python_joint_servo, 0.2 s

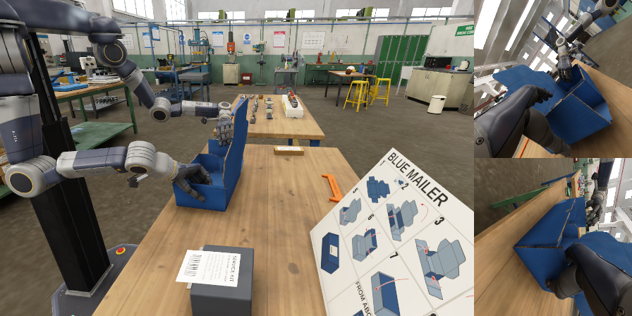R joints 46 6 -50 94 42 -61 -104, 500 -105 846, 62 -4 -78, 6 100 0, 3, tips 13 31 124, 17 49 124, 5 49 122, -12 49 120, -28 50 109. L joints 44 38 -38 52 95 -92 -109, 522 197 894, 24 -55 -80, 2 83 -56, 96, tips 15 12 123, 21 -106 124, 4 -107 125, -12 -107 122, -27 -102 103. Torso joints 639. Base. Camera 681 -725 1262, -11 91 -41, 99 11 0
right.servo_j([0.807, 0.097, -0.868, 1.637, 0.728, -1.059, -1.810])
right.gripper.move(0.003)
right.move_thumb(0.013, 0.031, 0.124)
right.move_index(0.017, 0.049, 0.124)
right.move_middle(0.005, 0.049, 0.122)
right.move_ring(-0.012, 0.049, 0.120)
right.move_little(-0.028, 0.050, 0.109)
left.servo_j([0.770, 0.659, -0.671, 0.914, 1.652, -1.597, -1.908])
left.gripper.move(0.096)
left.move_thumb(0.015, 0.012, 0.123)
left.move_index(0.021, -0.106, 0.124)
left.move_middle(0.004, -0.107, 0.125)
left.move_ring(-0.012, -0.107, 0.122)
left.move_little(-0.027, -0.102, 0.103)
torso.move(0.639)
base.move(0.000, 0.000, 0.000)

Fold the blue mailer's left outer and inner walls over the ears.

right.servo_j([0.808, 0.099, -0.868, 1.624, 0.741, -1.055, -1.815])
right.gripper.move(0.000)
right.move_thumb(0.018, 0.060, 0.113)
right.move_index(0.019, 0.037, 0.119)
right.move_middle(0.005, 0.041, 0.117)
right.move_ring(-0.012, 0.046, 0.119)
left.servo_j([0.743, 0.668, -0.640, 0.820, 1.709, -1.623, -1.966])
left.move_thumb(0.015, 0.011, 0.123)
left.move_middle(0.004, -0.106, 0.125)
left.move_little(-0.028, -0.104, 0.102)
